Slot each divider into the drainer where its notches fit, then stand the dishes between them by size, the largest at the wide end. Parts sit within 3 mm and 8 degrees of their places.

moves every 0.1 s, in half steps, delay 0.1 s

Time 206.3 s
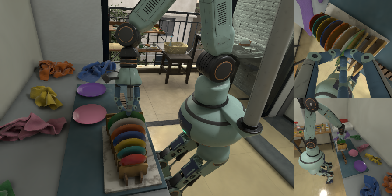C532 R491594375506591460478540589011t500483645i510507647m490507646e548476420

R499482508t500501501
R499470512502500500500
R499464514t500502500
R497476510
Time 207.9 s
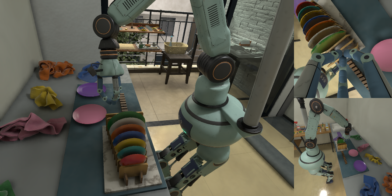C532 R475592386513594468446534577002t500491646i508504645m492504645e536481420

R448526524505466508500
R450528524505466508500
R450530522506466506500
R450532522506466506500
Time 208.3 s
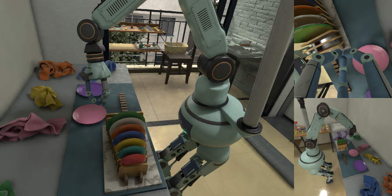C532 R463598392516596476426528561005t500489647i509505646m491505646e525488419

R450532522506466506500
R452532523505464508500
R452532523505466508500
R452532523506466506500
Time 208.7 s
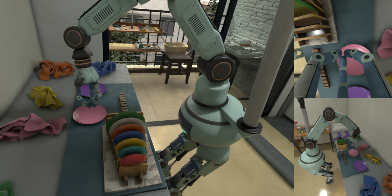C532 R453605397516597484411522540005t500489647i509505646m491505646e515496418

R452534523506466506500
R450534522505464508500
R450532522505464508500
R452532523506466506500
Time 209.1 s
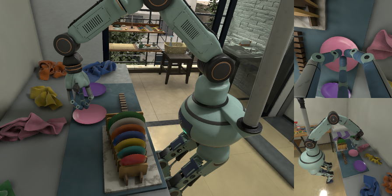C532 R442612402515599492403516516005t500489647i509505646m491505646e506505418

R452534523506466506500
R452534523506466506500
R456530521506468506500
R464526519504474506500
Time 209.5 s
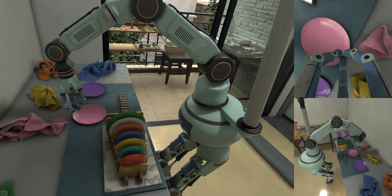C532 R431619407512599499401512490005t500489647i509505646m491505646e499514418

R479514510502486504500
hold
hold
hold
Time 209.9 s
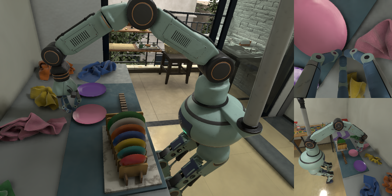C532 R426623410509600502403509478005t500489647i509505646m491505646e497519418

R502514496500496500500
R505528492500494500500
R502526494
R500516498
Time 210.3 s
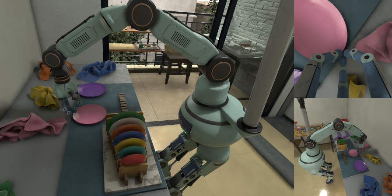C532 R427626409509600502403509476005t500489647i509505646m491505646e496520417

R500514500
R500514500
hold
hold
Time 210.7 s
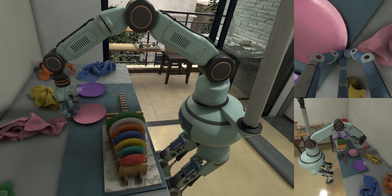C532 R427628409509600502403509475004t500490646i509505646m491505646e495521417

R500506500
hold
Rt500498501
hold
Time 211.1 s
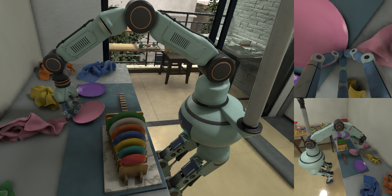C532 R427629409509600502403509476004t500491646i509505646m491505646e495522417

Rt500497501
R508504503
R526504506
R541506509t500496502
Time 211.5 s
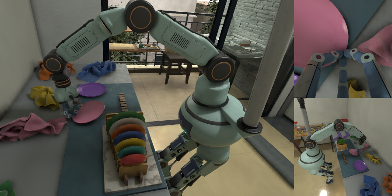C532 R427629409509600502403509475004t500491646i509506646m491506646e495521417

R551506512500500500500i500498500m500498500
R555506514t500499501m500497500
R555506514t500501500i501497501m499496500
R553506514i501496501
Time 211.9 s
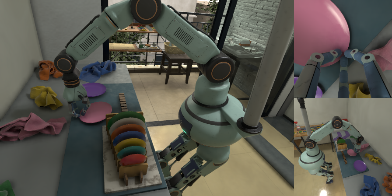C532 R436629411508600502403508475008t500487647i509507646m491508647e500513418

R553506514t500502499m499496500
R553506512m500496500
R553506512i501495500m500495500
R543504511t500493499i510500500m491500500
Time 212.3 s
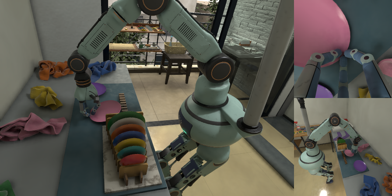C532 R447629414508600502403508475007t500488647i509507647m491507647e505506419

R526500506t500491498i512501499m489501499
R510498501t500491498i513502499m489502499
R500494500t500496500i509502499m495503500
R500492500t500500501i501502500m500503500
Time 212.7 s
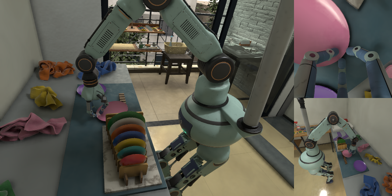C532 R452629415508600502403508476021t500481646i516507646m483507646e507503420

R500490500i497502501
R498482500
R498468500t500501500m501500500
R498466500i498500500
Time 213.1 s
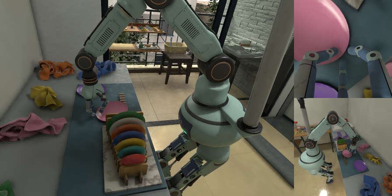C532 R452626415508600502403509476026t500479647i519510647m482510646e508502420

R498480500
hold
R500500500
hold
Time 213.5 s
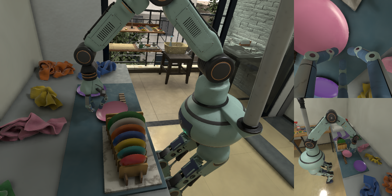C532 R452622415508600502403509476024t500480646i517510647m482510646e510500420

R504500502498494502500
R507498513490482505500
R512496521483474507500
R516496525481470507500
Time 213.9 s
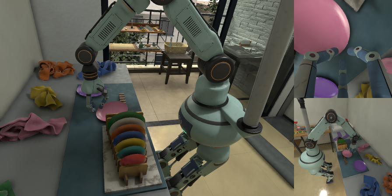C532 R452622416507600500405506469024t500480646i517510647m482510646e511499421

R516496523481468507500
R514496523481468507500
R514496523481468507500
R514498523481468507500
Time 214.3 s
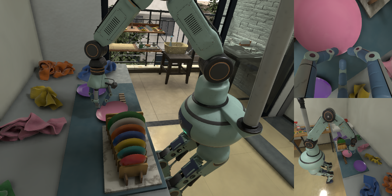C532 R455621420503599488413497450024t500480646i517510647m482510646e514495427

R516498525481468507500
R516498525481468507500
R514496523481466507500
R514496523481466507500
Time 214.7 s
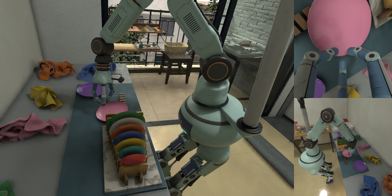C532 R459620426502596473430482431024t500480646i517510647m482510646e515495432

R514498523481468507500
R514498523481468507500
R512496523481468507500
R512496523481468507500
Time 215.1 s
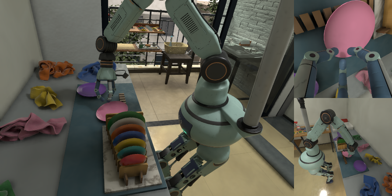C532 R462619431506592461450468419024t500480646i517510647m482510646e514496438

R514498525481468507500
R512498523481468507500
R512498523481468507500
R512500521481468507500
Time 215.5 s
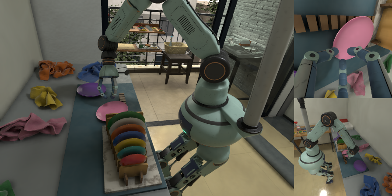C532 R465618436512586450473455415024t500480646i517510647m482510646e512500444

R511508517483472507500
R507524511490482503500
R506530504496492502500
hold
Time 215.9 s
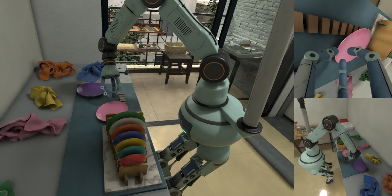C532 R467620439519580443491444418024t500480646i517510647m482510646e508505449

R500504500
R500500500
hold
R500502498
R501510492
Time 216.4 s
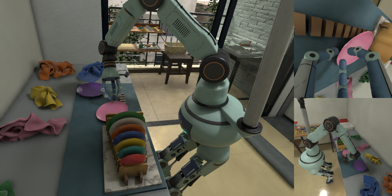C532 R468622439519580443493443418024t500480646i517510647m482510646e508506450

R501514486
R501516484
R503514486t500505500i495497500m504499500
R502508494
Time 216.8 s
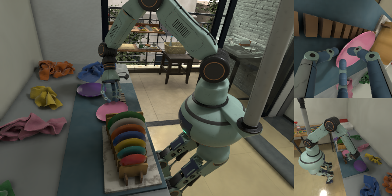C532 R468625437519580443493444418024t500480646i517510647m482510646e506507449

R500504498t500505500m504498500
Rt500505500i495497499m503498500
Rt500505500i495497499m503498500
Rt500505500i495497500m504498500
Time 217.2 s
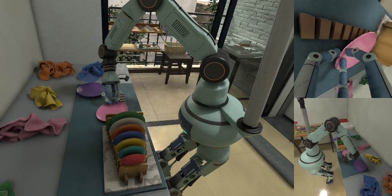C532 R468626436519580443492444418013t500486647i512507647m486508646e506508449

Rt500499500m504498500
Ri495497500m504497500
Rt500499499i494496499m504497500
Rm504497500
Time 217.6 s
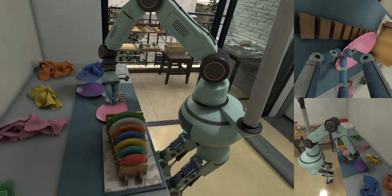C532 R468626436519580443492444418007t500486647i508505647m490506647e506508449

Rm504497500
Rt500503498i496497497m503498498
Rt500510496i487492492m511494493
Rt500516492i480488485m518490486
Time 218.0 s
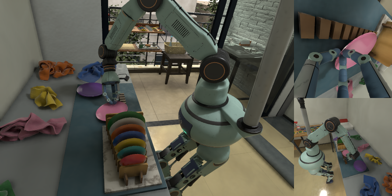C532 R468626436519580443492444418004t500485647i506504648m493504647e506508449

Rt500518490i477487482m521488484
Ri478487483
R500494500t500517491
R500476500
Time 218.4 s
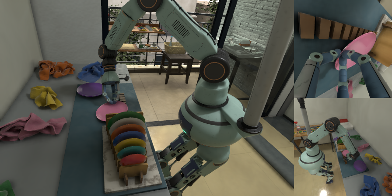C532 R468626436519580443492443418001t500488646i504503646m494503646e506508449

R502460500502504498500
R504454496503512492500
R503454492503518488500
R503458490505526484500
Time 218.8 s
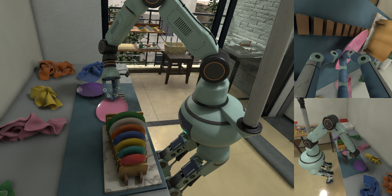C532 R469619435519580443488445418000t500489646i504503646m494503646e510503447

R505460488505530480500
R507462486505532480500t500514492
R505462486505532480500
R505462486505532480500
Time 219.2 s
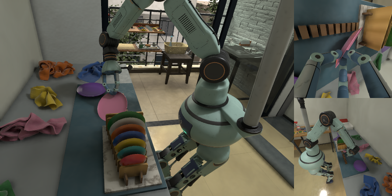C532 R469611433517580443467450420000t500490645i504503647m494504646e515497444

R505460486506534478500
R505460486505532480500
R505462486505532480500
R507462486503532480500
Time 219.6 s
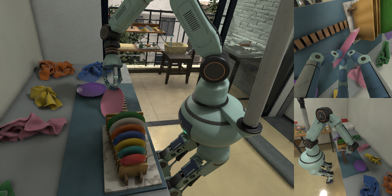C532 R471602430515581443438463431000t500491645i504504647m494504646e521491441

R505462488503532480500
R505462488505532480500
R505462486505532480500
R507462486505532480500
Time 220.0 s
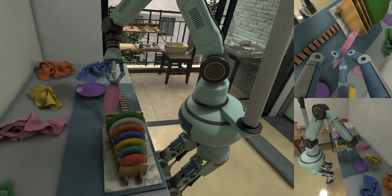C532 R472593427513581443418476448000t500491645i504504647m494504646e527486438

R507464486505532480500
R505466484503532480500
R505466482503532480500
R507468482505532480500
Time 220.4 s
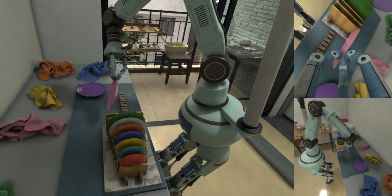C532 R473585424511582444405492469000t500491645i504504647m494504646e533482435

R509472481505532480500
R510474479506532478500
R510474477503532480500
R510476475503532480500
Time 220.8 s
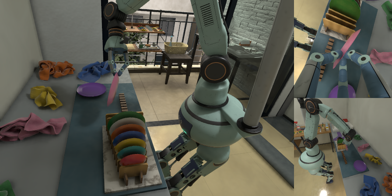C532 R475579420510583445401508494000t500491645i504504647m494504646e539479432

R510480473505532480500
R510482471505532480500
R512484471505532480500
R512486471505532480500
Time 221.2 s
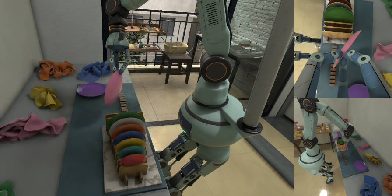C532 R477575414509584446403520515000t500491645i504504647m494504646e544477429

R512488467505532480500
R515490465503532480500
R515492465503534480500
R515492465505532480500
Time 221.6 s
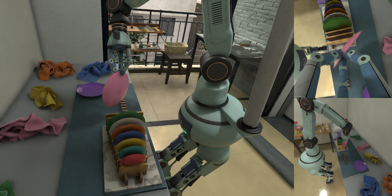C532 R480572406509585448416535542000t500491645i504504647m494504646e549475427

R515492463505532480500
R515494463505532480500
R515494463505532480500
R515494463505532480500
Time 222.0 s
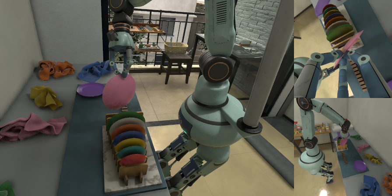C532 R484571398509586450435543562000t500490645i504504647m494504646e554474425

R515494463505534480500
R515494463505534480500
R515492463505532480500
R513492465503532480500
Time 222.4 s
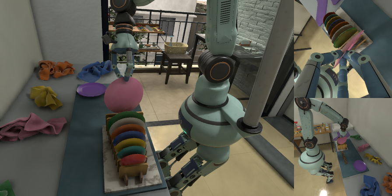C532 R487570390510587451460548578000t500490645i504504647m494504646e557473424

R510494471503526484500
R505498484503514490500
hold
hold
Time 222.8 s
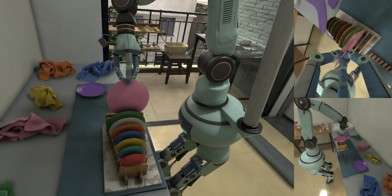C532 R489569384511587452480549585000t500490645i504504647m494504646e559472424

R502506498503496510500
R502514496509496517500
R504522498509496515500
R502528500505498510500
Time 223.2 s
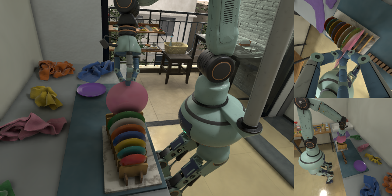C532 R489570384506589455476545586000t500490645i504504647m494504646e561472424

R500540500
R500550500502500502500
R500552500
R500552500
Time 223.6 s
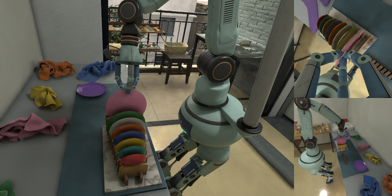C532 R489579384503591458473541587000t500490645i504504647m494504646e558473424

R500540494504500502500
R503530490510500503500
R503524490508500503500
R502520494504500500500
